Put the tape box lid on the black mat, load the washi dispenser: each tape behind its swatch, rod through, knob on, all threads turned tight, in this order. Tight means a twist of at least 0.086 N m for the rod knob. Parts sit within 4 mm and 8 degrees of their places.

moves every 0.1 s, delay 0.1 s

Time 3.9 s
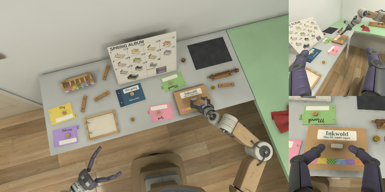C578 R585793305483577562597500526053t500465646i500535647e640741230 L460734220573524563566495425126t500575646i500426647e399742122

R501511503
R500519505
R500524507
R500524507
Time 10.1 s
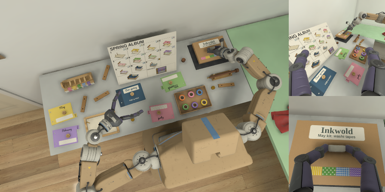C578 R622802399483577562596500527034t500474646i500525646e671746317 L483734290566524571574495433126t500575646i500426647e434742185

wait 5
R500498499
hold
hold
R501503499499500500500
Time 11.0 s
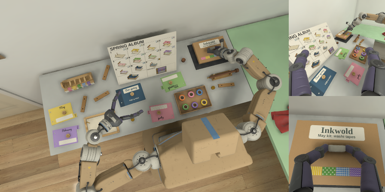C578 R622802399483576562597500526034t500474646i500525646e671747316 L483734290566524571574495433126t500575646i500426647e434742185

R501508499
R501512499499499500500
R501512499
R502510499
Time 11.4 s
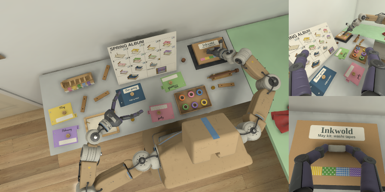C578 R622806399483577561596500527034t500474646i500525646e671748317 L483734290566524571574495433126t500575646i500426647e434742185

R501505499t500513496i500481494
R501502498t500505499i500493498
Rt500499500i500501500
Rt500497500i500503500
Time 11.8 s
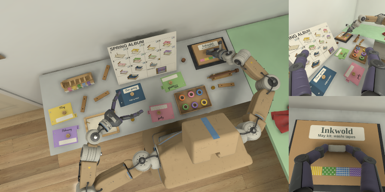C578 R622809399483577561596500527036t500474646i500526647e671750316 L483734290566524571574495433126t500575646i500426647e434742185

R500496499t500495500i500504500
R501489497t500493500i500507500
R501482495t500495500i500505500
R502475494
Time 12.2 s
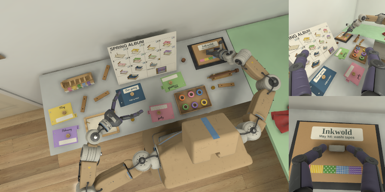C578 R622806398483577561596500527047t500468646i500531647e671749316 L483734290566524571574495433126t500575646i500426647e434742185

R502472494
R502477495
R502484496
R502491497
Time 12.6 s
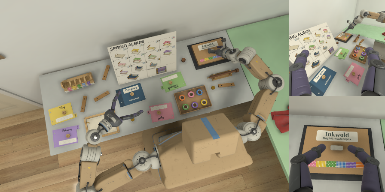C578 R623796396483577561596500527050t500466646i500533647e673745315 L483734289566524571574495433126t500575646i500426647e434742185

hold
hold
hold
R500499499 B500502499
B499507497
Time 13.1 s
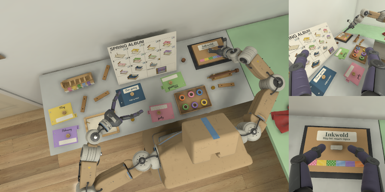C578 R623795396483577561596500527050t500466646i500533647e673744315 L483734290566524571574495433126t500575646i500426647e434742185

B498515493
B497523489
B497531485
B496538482
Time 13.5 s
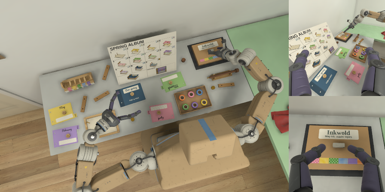C578 R621795393484577561597501525050t500466646i500533647e669744311 L479734289567524570573495432126t500575646i500426647e428742185

B495544479
B494550477
B494556474
B494559472
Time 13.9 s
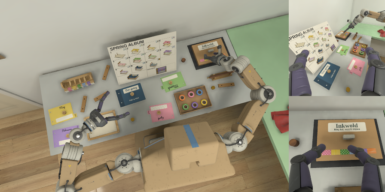C578 R613795382488577562598501519050t500466646i500533647e656744298 L465734288571524566569495427126t500575646i500426647e407742188

B494563470
B494565469
B493568468
B493569468
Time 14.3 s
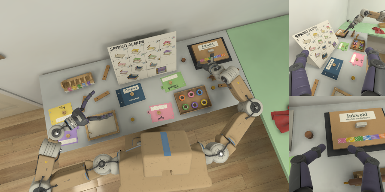C578 R601795369494577563600500510050t500466646i500533647e636744281 L445734288577524559562495421126t500575646i500426647e378742194

B493567469
B494565469
B494564469
B494561471
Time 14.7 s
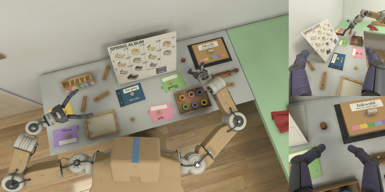C578 R586795355500577563600500500050t500466646i500533647e613744264 L423734290582524551554495416126t500575646i500426647e348742203

B494557473
B494552475
B495546478
B496540481
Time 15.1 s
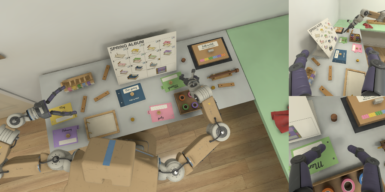C578 R573795345505577563600500492050t500466646i500533647e592744252 L404735294586524544547495412126t500575646i500426647e323742213

B496533485
B497525489
B498517492
B499509495
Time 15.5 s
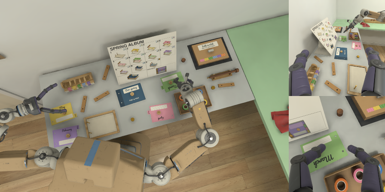C578 R564795339508577563599500487050t500466646i500533647e579744246 L394734296588524540542495410126t500575646i500426647e308742220

hold
hold
hold
hold
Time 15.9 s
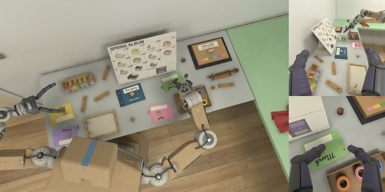C578 R564795338509577563599500486050t500466646i500533647e577744245 L393734297589524539541495409126t500575646i500426647e306742221

L500498499495499500500t500495500i500506500
L501498500490497499500t500488500i500512500
R501499499 L501498501483495498500t500488500i500512500
L501498502477493498500t500490500i500511500
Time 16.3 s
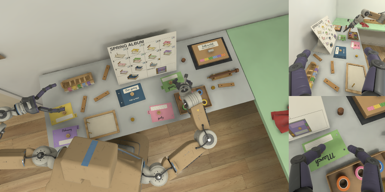C578 R563795338509577563599500486050t500466646i500533647e577744245 L393734297588527539543488411120t500569646i500432647e306742222

L501499503474492498500t500493500i500504500
L501500504474491498500t500495500i500504500
L501502504474489499500t500499500i500501500
L501504505474488499500t500499501i500513501
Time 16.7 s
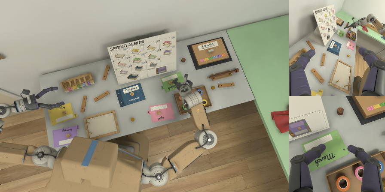C578 R564795338509577563599500486050t500466646i500533647e577744245 L393735299584539537552456427100t500558646i500441647e307743236

L501506507471486499500t500500499i500503500e516495548
L501508509470484500500t500495500i500509500e515486537
L500510509472483500500t500483500i500522499e513484525
L500511509474483500500t500499500i500497499e511483517
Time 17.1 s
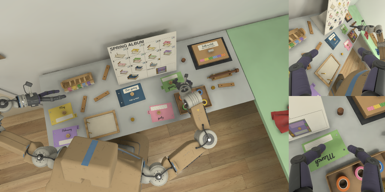C578 R564795339509577563599500486050t500466646i500533647e577744245 L393738303578553533563431464091t500556646i500448647e313741255

L499512511476483500500e509481510
L499514512476482501500t500509499e509480509
L498518514475479501500e509481508
L498522517473476501500e511481510
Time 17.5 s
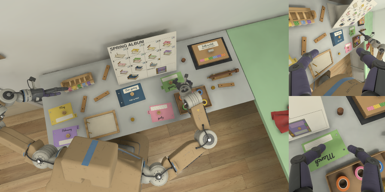C578 R564795338509577563599500486050t500466646i500533647e577744245 L393744308569566529567426509090t500554646i500448647e317734260

L498526519473473502500e514482514
L498529521473471503500e517483517
L497532523474470503500e519483517
L496535525476469504500e521482517
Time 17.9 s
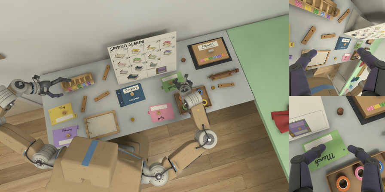C578 R564795339509577563599500486050t500466646i500533647e577744245 L392756317556580523554444563093t500556646i500446646e322726265

L496538526478468505500e524482518
L496539526480469505500e527484520
L495538526482470505500e529491523
L495538525485471505500e531500527
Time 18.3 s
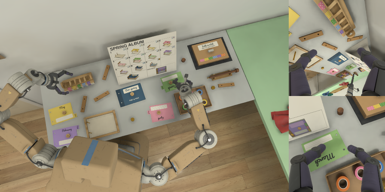C578 R564795338509577563599500486050t500466646i500533647e577744244 L390774328540590515518476595093t500556646i500446646e333718272

L496538524487472506500
L497534521489476505500
L498527516492482504500
L498518511496488503500
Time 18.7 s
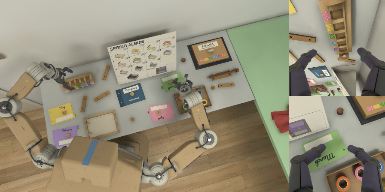C578 R564795339509577563599500486050t500466646i500533647e577744244 L388790339527596509479497598093t500556646i500446646e346720283

L499508504499494502500
hold
L500499498500500500500
hold
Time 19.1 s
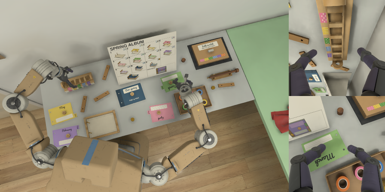C578 R564795338509577563599500486050t500466646i500533647e577744244 L387795342523597508468500595093t500556646i500446646e350722286

L500499499
hold
L500500499
L500504498
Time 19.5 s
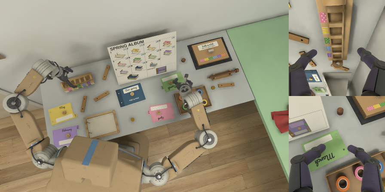C578 R564795339509577563599500486050t500466646i500533647e577744244 L387795343523597508468500595093t500556646i500446646e350722286

L500510498
L501517498
L502523499
L501524499
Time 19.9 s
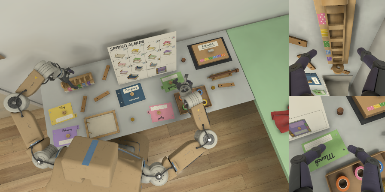C578 R564795338509577563599500486050t500466646i500533647e577744244 L388801342523597508469500595093t500556646i500446646e350725287

L501524499
L502520499
L501516499t500491500i500506500
L501510499
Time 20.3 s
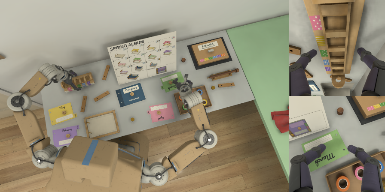C578 R564795339509577563599500486050t500466646i500533647e577744244 L389811343523597507469500595093t500555646i500446646e349731289

L500505499i500506500
L500502499t500499500i500506500
Lt500505500i500506500
Li500506500
